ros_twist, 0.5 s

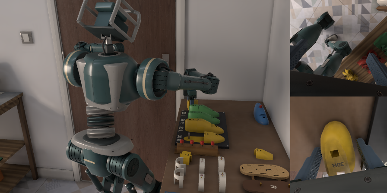R 546 -176 17, 0 0 -100, -82 -58 0, 65. L 250 120 202, 0 -1 -100, 70 -71 1, 110. Base. Camera -965 -794 716, 79 49 -36, 51 -86 -4

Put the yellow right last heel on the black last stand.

right_twist: {linear: {x: 0.000, y: 0.000, z: -0.002}, angular: {x: 0.00, y: 0.00, z: 0.00}}
right_gripper: {position: 0.041}
left_twist: {linear: {x: 0.000, y: 0.000, z: 0.000}, angular: {x: 0.00, y: 0.00, z: 0.00}}
left_gripper: {position: 0.110}
cmd_vel: {linear: {x: 0.000, y: 0.000}, angular: {z: 0.000}}
